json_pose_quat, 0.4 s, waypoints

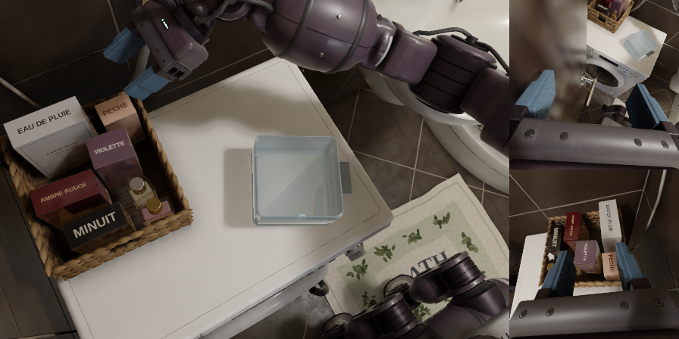R 473 -783 1099, 88 3 -48, 2 -100 -1, 54. L 369 -34 1335, 37 -75 -54, -92 -40 -7, 94. Camera 527 -451 1643, -24 -22 -94, -87 49 11
{"right": {"position": [0.473, -0.783, 1.099], "rotation": [0.013, -0.861, -0.007, -0.509], "gripper": 0.054}, "left": {"position": [0.369, -0.034, 1.335], "rotation": [0.234, 0.725, -0.497, 0.416], "gripper": 0.094}}

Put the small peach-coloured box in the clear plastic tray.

{"right": {"position": [0.487, -0.807, 1.065], "rotation": [-0.003, -0.864, -0.001, -0.504]}}
